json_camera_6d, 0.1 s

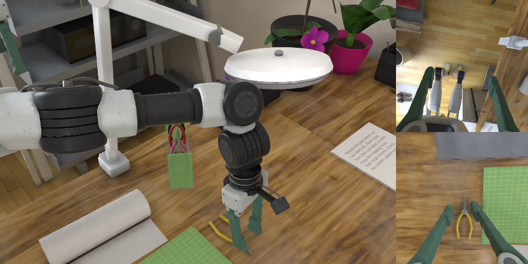R 108 225 882, 10 82 57, -66 48 -58, 40. L -482 -187 1029, 1 77 64, 65 48 -58, 124. Camera 783, -1 -77 -64
{"right": {"position": [0.108, 0.225, 0.882], "rotation": [0.745, 0.322, -0.584, -0.660, 0.481, -0.577], "gripper": 0.040}, "left": {"position": [-0.482, -0.187, 1.029], "rotation": [0.756, -0.422, 0.500, 0.654, 0.482, -0.583], "gripper": 0.124}}

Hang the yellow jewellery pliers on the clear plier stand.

{"right": {"position": [0.103, 0.230, 0.886], "rotation": [0.644, 0.438, -0.627, -0.764, 0.413, -0.496], "gripper": 0.040}, "left": {"position": [-0.481, -0.188, 1.028], "rotation": [0.756, -0.424, 0.499, 0.654, 0.481, -0.584], "gripper": 0.124}}
